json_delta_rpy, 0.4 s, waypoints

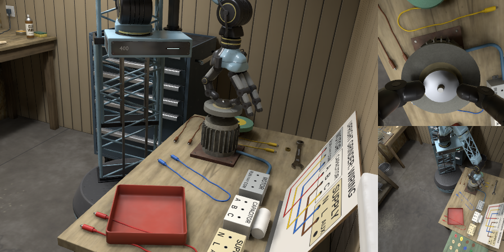R 634 206 187, 0 -1 -100, 82 57 0, 43, tips 0 -34 158, 30 111 167, 0 32 161, -30 113 166. Base. Camera 1642 -234 575, -87 28 -40, 28 96 7

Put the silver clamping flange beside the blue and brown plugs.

{"arm": {"position": {"x": 0.1, "y": 0.2, "z": 26.6}, "grip": 0.18, "thumb": {"thumb_x": 0.0, "thumb_y": 8.5, "thumb_z": -3.0}, "index": {"index_x": 0.0, "index_y": -5.2, "index_z": 3.2}, "middle": {"middle_x": 0.0, "middle_y": -14.6, "middle_z": -5.4}, "ring": {"ring_x": 0.0, "ring_y": -5.6, "ring_z": 3.8}}}
